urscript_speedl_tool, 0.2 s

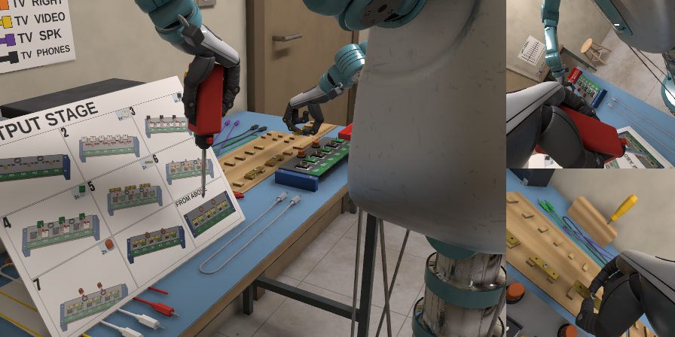R 116 394 1202, -6 100 5, -84 -8 54, 2, tips 18 34 106, 19 58 108, 6 44 63. L -66 206 763, -12 99 12, -70 0 -72, 35, tips 2 -13 123, 22 -61 125, 3 -66 126. Base. Camera 453, 0 37 93, 100 1 0

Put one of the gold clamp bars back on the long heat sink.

speedl(in_tool([-0.131, -0.190, -0.008, -0.05, 0.00, -0.04]), a=5) # right
rq_move(255) # right
set_thumb([0.000, 0.000, 0.000]) # right
set_index([0.000, 0.000, 0.000]) # right
set_middle([0.000, 0.000, 0.000]) # right
speedl(in_tool([0.000, 0.000, 0.000, 0.00, 0.00, 0.00]), a=5) # left
rq_move(202) # left
set_thumb([0.000, 0.000, 0.000]) # left
set_index([0.000, 0.000, 0.000]) # left
set_middle([0.000, 0.000, 0.000]) # left
set_base([0.000, 0.000, 0.00])
